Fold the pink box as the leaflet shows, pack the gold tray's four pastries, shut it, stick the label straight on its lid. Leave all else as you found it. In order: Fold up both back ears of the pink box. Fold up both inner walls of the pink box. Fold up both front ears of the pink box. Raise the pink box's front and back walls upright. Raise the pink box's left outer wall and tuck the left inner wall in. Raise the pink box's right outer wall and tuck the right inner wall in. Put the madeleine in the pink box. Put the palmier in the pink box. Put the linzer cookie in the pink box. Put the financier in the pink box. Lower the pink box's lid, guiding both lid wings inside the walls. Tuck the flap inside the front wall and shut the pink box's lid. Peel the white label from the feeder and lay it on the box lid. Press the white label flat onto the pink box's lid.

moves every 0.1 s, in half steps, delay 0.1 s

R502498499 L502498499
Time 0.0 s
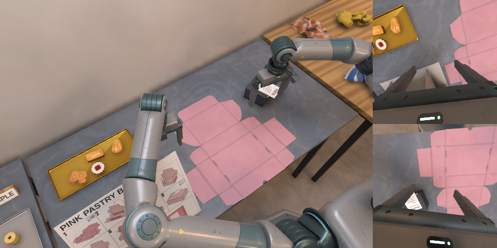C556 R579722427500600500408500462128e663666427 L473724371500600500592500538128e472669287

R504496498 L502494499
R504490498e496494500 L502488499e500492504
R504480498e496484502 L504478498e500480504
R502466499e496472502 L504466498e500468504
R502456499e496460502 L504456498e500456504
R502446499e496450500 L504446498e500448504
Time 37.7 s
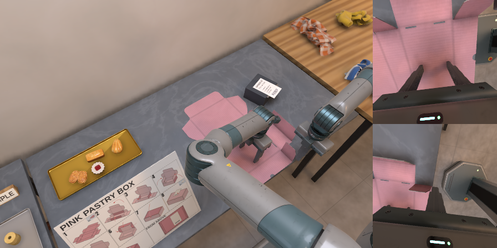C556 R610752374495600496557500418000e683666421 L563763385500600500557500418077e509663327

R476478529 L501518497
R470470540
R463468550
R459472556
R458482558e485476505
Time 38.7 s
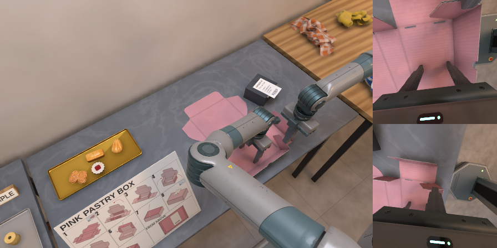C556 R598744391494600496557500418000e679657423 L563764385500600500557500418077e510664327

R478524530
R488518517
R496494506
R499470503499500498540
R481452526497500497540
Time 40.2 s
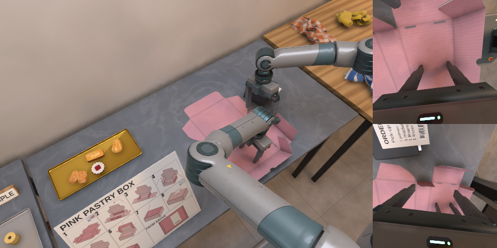C556 R576743423508597476557476421128e651657419 L563764385500600500557500418077e510664327

R514538487
R518502477e522494505
R520476471
R523464468
R526460460
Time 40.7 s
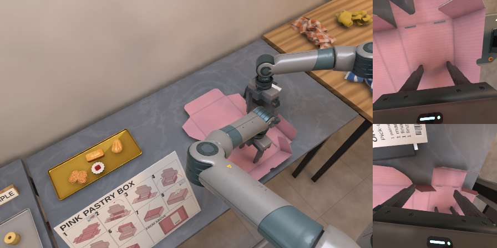C556 R578748421508597477557476421128e652661418 L563764385500600500557500418077e510664327

R530464454
R532468448
R534474445
R538482443
R538492443
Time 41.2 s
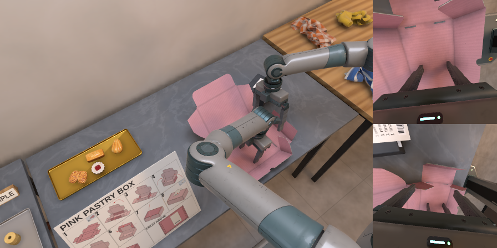C556 R583741412508597477557477421128e660657421 L563764385500600500557500418077e510664327

R538500443
R534506445e526500504
R530508449e523500503
R526512455501500502500
R524518461503502503500
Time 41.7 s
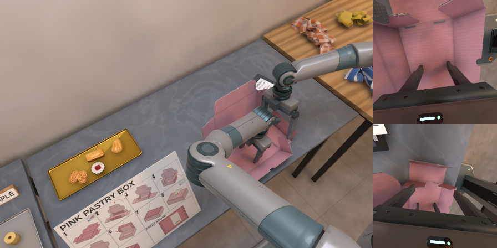C556 R591741401508597477557477421128e668656422 L563764385500600500557500418077e510664327

R519524469512502508500
R512528479519502513500
R506528489522502514500
R503526492519502513500
R499520498
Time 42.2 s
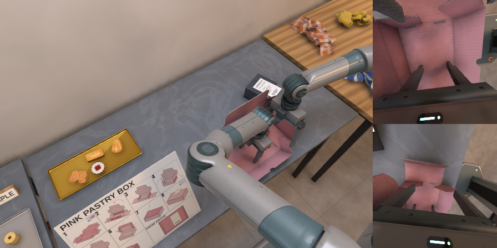C556 R593746398500599488557490418128e673657423 L563764385500600500557500418077e510664327

R495514504500500500486
R492510510490498493500
R488510517487498491472
R484512523488498492500
R484516523491500495480 L501518497
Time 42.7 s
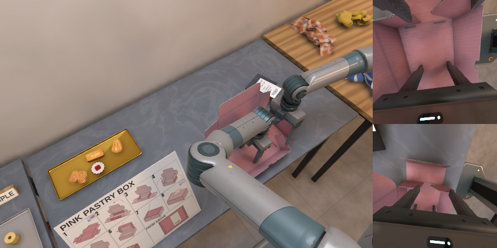C556 R592746398501599487557489419095e672658422 L563764385500600500557500418077e510664327

R483518525
R487522519500500500483
R488522521503500503500
R491520515505500502488
R492520512
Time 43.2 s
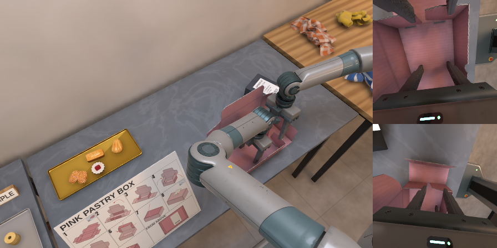C556 R590748402502599485557487419044e670659422 L563764385500600500557500418077e510664327

hold
hold
R496514506500500500500
R498514505497498499496
R498516505495498498500
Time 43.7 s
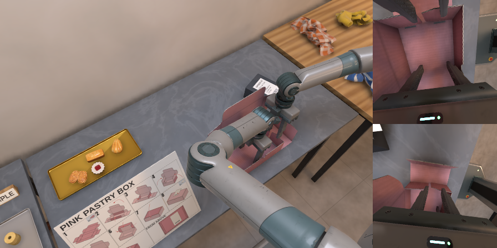C556 R589748402502599485557487419040e669659422 L563764385500600500557500418077e510664327

hold
R496514506497500499500
hold
R497514508503500501500
hold
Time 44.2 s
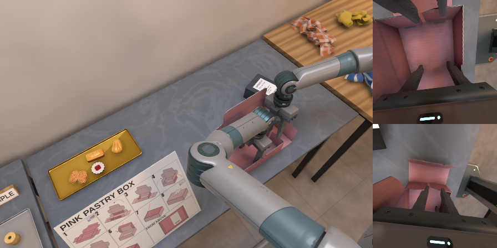C556 R590748402504598482557482420039e668660422 L563764385500600500557500418077e510664327

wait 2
R498514505 L501502497
R501514502 L501484497
L502450499
L500412500e486442502
L497374499e477420497
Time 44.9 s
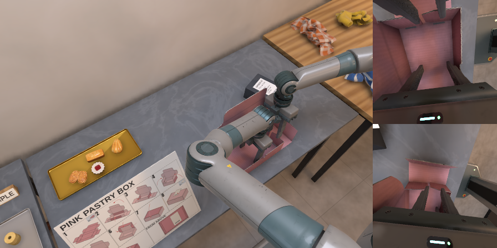C556 R590748402504598482557483420039e668660422 L563758385500600500557500418077e509661327

L492360493500492500500e472410491
L476378476499472498500e458426471
L452410458498448496500e444444449
L434446442498428496500
L425468435498418495540
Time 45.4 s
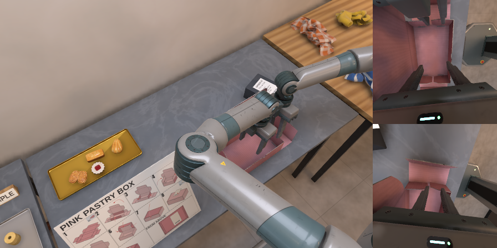C556 R590748402504598482557483420039e669660422 L558738381500600500570500428077e503648323

L423480432498414495540
L423484432498414495526
L423484432498412496500
L425488437498412496500
L435498453498412496500e460500426
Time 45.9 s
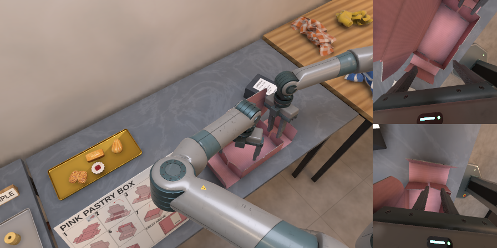C556 R590748402504598482557483420039e669660422 L543734368503600501598497478118e489646306

L446510474498414496500
L459522497498414496500
L470532511498416496500
L477532517498424496500
L481528517501436497500
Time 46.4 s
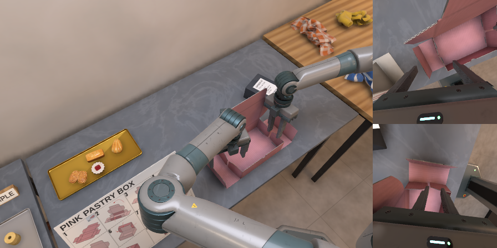C556 R590748402504598482557483420039e669660422 L534737365505600503593494536118e484648295

L490518511501458497500
hold
hold
hold
L500500500
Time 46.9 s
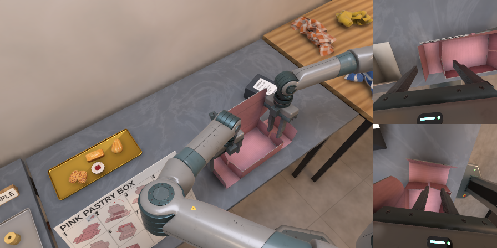C556 R590748402504598482557483420039e669660422 L532740367506600504582493557118e484652294

hold
hold
hold
hold
L501502502
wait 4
L503522501
L503546501e507520510
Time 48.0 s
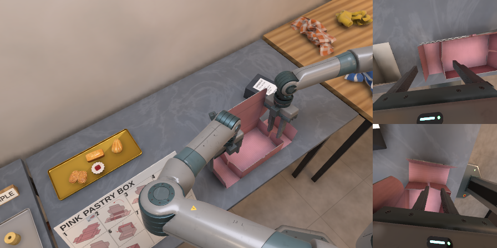C556 R590748402504598482557483420039e669660422 L532740367506600504582493556118e484652294

L503574501
L501586502501500502482
L503592501
L505590502
L510572507
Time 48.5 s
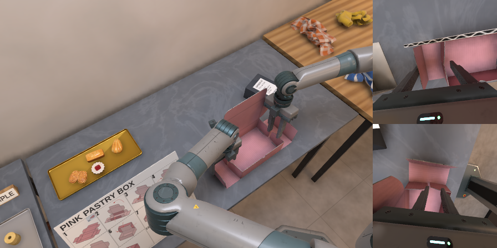C556 R590748402504598482557483420039e669660422 L532754367505600504582493556100e486658296

L516550510
L518526510
L516510510
L512498508
L509486505
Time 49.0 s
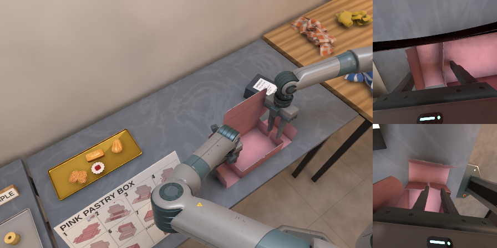C556 R590748402504598482557483420038e669660422 L535763369505600504582493557100e489665299

L512466508
L518448510e502472514
L524440515e501464517
L531440519501500497500
L528454518
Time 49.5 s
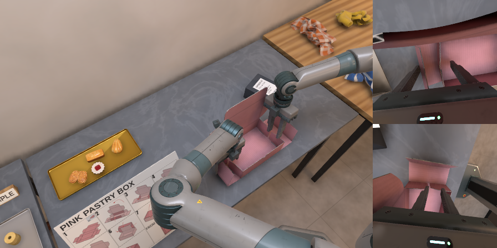C556 R589748401504598482557483420040e668660422 L536756370504600504582494557101e489661300

L519472513
L500498500
L483522486
L473542479
L474554481
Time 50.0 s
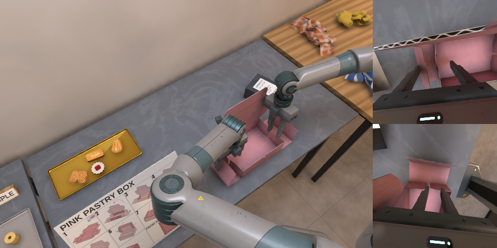C556 R589748402503598482557484420038e669660422 L537753371506600504582493557100e489659302

L486546489
L500532500
L509514505
L513502509
L518484511
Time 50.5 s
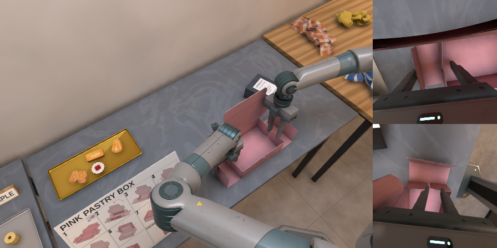C556 R589748402503598482557484420038e669660422 L535761369506600504582493557100e489664299

L522468514
L528456518
L534452522
L537456523e514478531
L538460525501500497500
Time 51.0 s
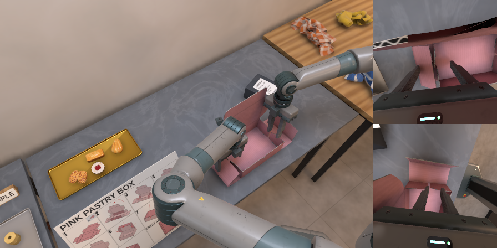C556 R589748402503598482557484420038e669660422 L540754373505600504582493557100e490661304

L538462525508500488500
L538462525516500477500
L533464520523500468500
L527466516527500462500
L518470511529500458500
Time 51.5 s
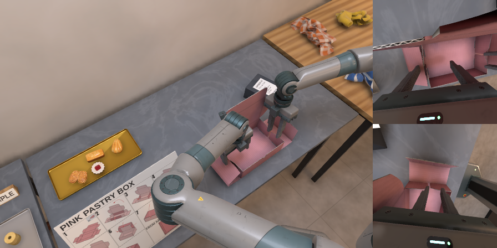C556 R589748402503598482557484420038e669660422 L546747377517598512581480556100e489660302

L512474508528500459500
L504480505522500470500
hold
hold
hold
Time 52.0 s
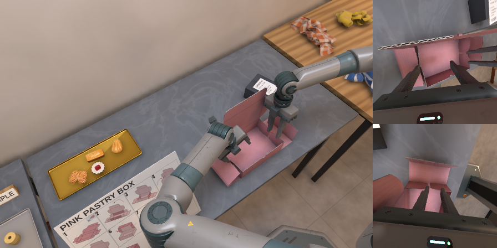C556 R589748402504598482557484420038e669660422 L548743378536590526574456551100e484665288

hold
L502496499508500488500
L499494498514500478500
L493496494514498478500
L490502492509498487487e491512467
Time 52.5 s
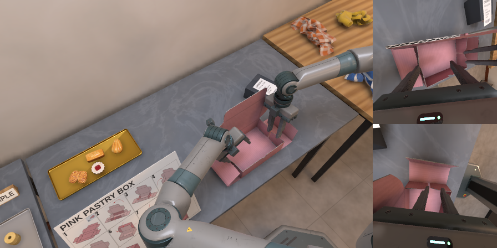C556 R589748402503598482557484420038e669660422 L548743378542586529571448548099e483666285

L488508492503500497500
L490514493497500503483
L490524493488500517500
L492532493479500527488
L493536494477500532500
